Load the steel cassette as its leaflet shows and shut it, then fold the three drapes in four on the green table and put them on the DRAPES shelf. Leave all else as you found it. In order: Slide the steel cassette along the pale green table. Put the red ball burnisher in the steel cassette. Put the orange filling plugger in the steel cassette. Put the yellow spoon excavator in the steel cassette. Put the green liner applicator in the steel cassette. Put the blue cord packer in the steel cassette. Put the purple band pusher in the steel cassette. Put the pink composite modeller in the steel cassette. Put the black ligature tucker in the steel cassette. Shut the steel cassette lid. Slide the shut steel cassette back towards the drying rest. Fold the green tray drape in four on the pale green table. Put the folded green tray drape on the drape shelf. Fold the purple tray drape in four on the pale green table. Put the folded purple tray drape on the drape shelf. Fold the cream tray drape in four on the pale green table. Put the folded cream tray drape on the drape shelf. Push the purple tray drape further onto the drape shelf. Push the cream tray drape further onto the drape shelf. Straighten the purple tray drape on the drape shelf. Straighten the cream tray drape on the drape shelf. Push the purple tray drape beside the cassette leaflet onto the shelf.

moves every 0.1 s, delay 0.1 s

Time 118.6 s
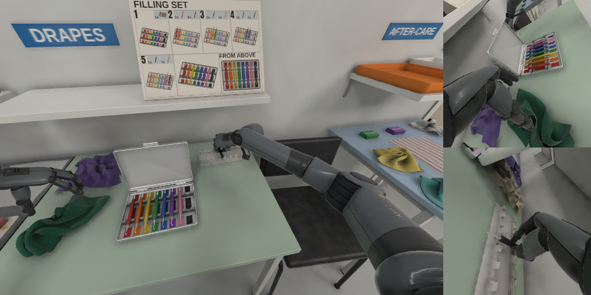C538 R497623406490586549402482511000t516535624i524557625m506544567r487541560e576580308 L377601320500600500427500432094t517509623i529398625m506398625r482398621e372573221 E492538

hold
hold
R500495499
R499490496
R500488488
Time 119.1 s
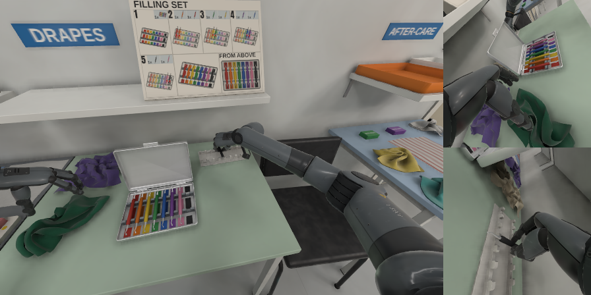C538 R497621405490587549402482511000t516535624i524557625m506544567r487541560e577579308 L377601320500600500427500432094t517509623i529398625m506398625r482398621e372573221 E492538

R500491477
R501494468500501500500
R501496462t502506498
R501497459t502507498i499493498
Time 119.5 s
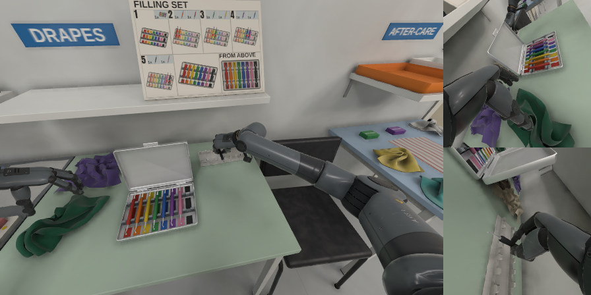C538 R498617394490586549402482512000t516535624i524557625m506544567r487541560e584580304 L377601320500600500427500432094t517509623i529398625m506398625r482398621e372573221 E492538

R501497459t502508498i499491498m500500499r500501499
R500498460499500500500t502509498i499490497m500500498r500501498e521501484
R499498460t503510497i499489496
R495498459t503511496i499489495m500501498r500501498
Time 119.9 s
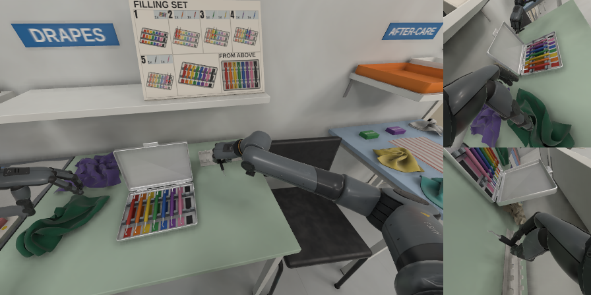C538 R498616377491586549402482513000t516535624i524557626m506544566r487542558e595581297 L377601320500600500427500432094t517509623i529398625m506398625r482398621e372573221 E492538

R491499460
R488499461t503511497
R488499462m500500499
R487499461
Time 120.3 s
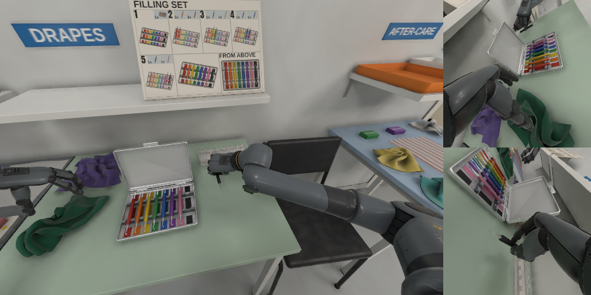C538 R494615359491586549402482513000t516535623i524557625m506545564r486543557e599585290 L377601320500600500427500432094t517509623i529398625m506398625r482398621e372573221 E492538

R486500462
R480501466
R474502472
R467503481t503509497i499491497
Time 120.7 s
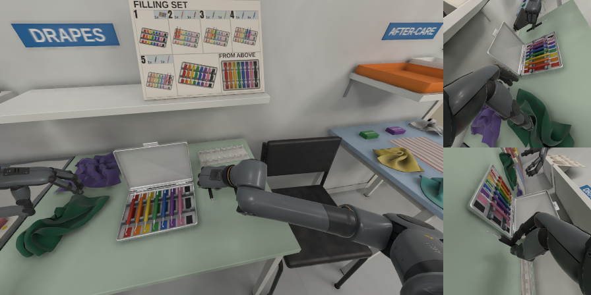C538 R486616344491587549402482513000t516535623i524557625m506545563r486543557e598591287 L377601320500600500427500432094t517509623i529398625m506398625r482398621e372573221 E492538

R463505488t502506498i499494498
R467508492t502505499i499495499m500500502r500499501
R474509494i499494498m500499503r500499502
R483510496
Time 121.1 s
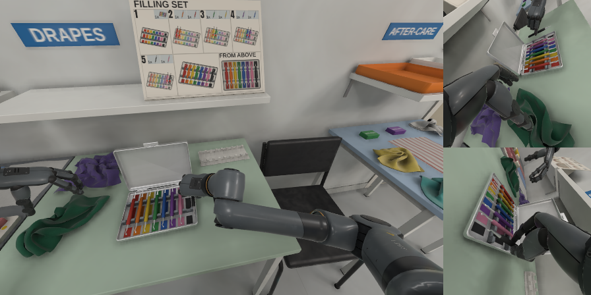C538 R472618339491587549402483513000t517535624i524558626m506545564r487542557e586599291 L377601320500600500427500432094t517509623i529398625m506398625r482398621e372573221 E492538

R490509498r500500502
R495506499m500500501
hold
hold
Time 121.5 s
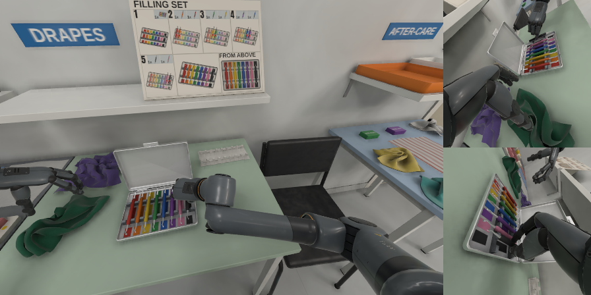C538 R468621338491587549402482513000t517534624i524557625m506544567r487542559e581602291 L377601320500600500427500432094t517509623i529398625m506398625r482398621e372573221 E492538

R501500500
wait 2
R501501500
R501504500501499500500
R501505500
